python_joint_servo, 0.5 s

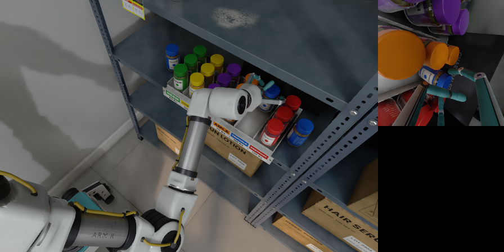R joints 29 33 -18 100 17 -63 41, 779 -370 885, 81 -5 -59, 55 -29 78, 83, tips 0 54 154, 25 14 199, -53 30 199. Torso joints 317. Base. Camera 183 -520 1573, 40 33 -85, 63 -77 0
arm.servo_j([0.505, 0.569, -0.313, 1.747, 0.293, -1.107, 0.718])
arm.gripper.move(0.083)
arm.move_thumb(0.000, 0.054, 0.154)
arm.move_index(0.025, 0.014, 0.199)
arm.move_middle(-0.053, 0.030, 0.199)
torso.move(0.317)
base.move(0.000, 0.000, 0.000)

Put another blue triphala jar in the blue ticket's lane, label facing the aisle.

arm.servo_j([0.434, 0.597, -0.339, 1.998, 0.330, -1.250, 0.750])
